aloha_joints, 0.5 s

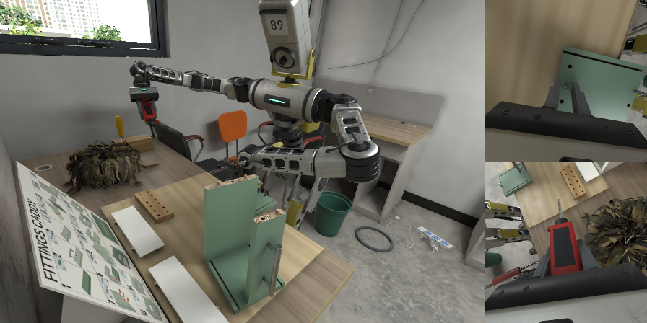R joints 70 85 -57 83 -61 94 -72, 403 -445 242, 15 53 -84, 96 -29 -1, 42. L joints 78 37 -99 111 80 -64 -18, 373 60 42, -2 -26 -96, -100 5 1, 22. Torso joints 355. Base. Camera 869 530 533, -67 -60 -43, -69 72 6
[1.369, 0.641, -1.732, 1.946, 1.399, -1.117, -0.308, 0.20, 1.214, 1.491, -0.989, 1.445, -1.060, 1.638, -1.250, 0.38, 0.355, 0.000, 0.000, 0.000]

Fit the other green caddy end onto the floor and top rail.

[1.447, 0.736, -1.599, 2.106, 1.584, -1.171, -0.276, 0.34, 1.215, 1.492, -0.988, 1.445, -1.058, 1.640, -1.250, 0.29, 0.355, 0.000, 0.000, 0.000]
